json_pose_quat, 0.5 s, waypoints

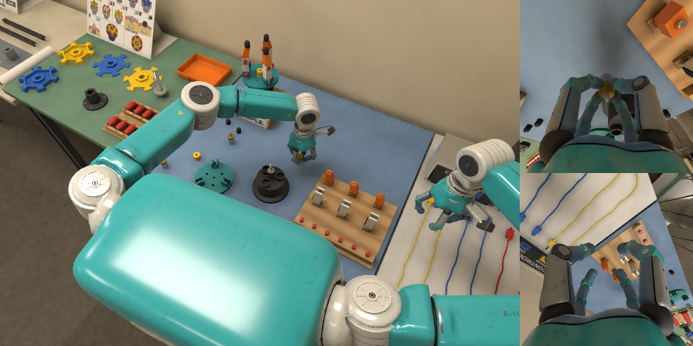R 371 -385 224, 0 1 -100, 0 100 1, 46, tips 0 -30 123, 29 0 123, 0 29 123, -29 0 123. L 520 -3 70, 0 -1 -100, -17 -98 1, 16, tips 0 15 121, 14 0 121, 0 -14 121, -14 0 121. Base. Camera -127 -173 932, 51 25 -82, 42 -91 -2
{"right": {"position": [0.371, -0.385, 0.224], "rotation": [0.000, -0.001, -1.000, -0.003], "gripper": 0.046, "thumb": [0.000, -0.030, 0.123], "index": [0.029, 0.000, 0.123], "middle": [0.000, 0.029, 0.123], "ring": [-0.029, 0.000, 0.123]}, "left": {"position": [0.520, -0.003, 0.070], "rotation": [0.003, 0.996, -0.087, 0.001], "gripper": 0.016, "thumb": [0.000, 0.015, 0.121], "index": [0.014, 0.000, 0.121], "middle": [0.000, -0.014, 0.121], "ring": [-0.014, 0.000, 0.121]}, "base": [0.000, 0.000, 0.000]}

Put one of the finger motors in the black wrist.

{"right": {"position": [0.369, -0.386, 0.225], "rotation": [-0.004, -0.003, -1.000, -0.003], "index": [0.030, 0.000, 0.123], "middle": [0.000, 0.030, 0.123], "ring": [-0.030, 0.000, 0.123]}, "left": {"position": [0.436, 0.025, 0.135], "rotation": [0.000, 0.983, -0.184, -0.003], "gripper": 0.001, "thumb": [0.000, -0.002, 0.111], "index": [-0.012, 0.000, 0.103], "middle": [0.000, 0.011, 0.104], "ring": [0.012, 0.000, 0.104]}, "base": [-0.001, 0.000, 0.000]}
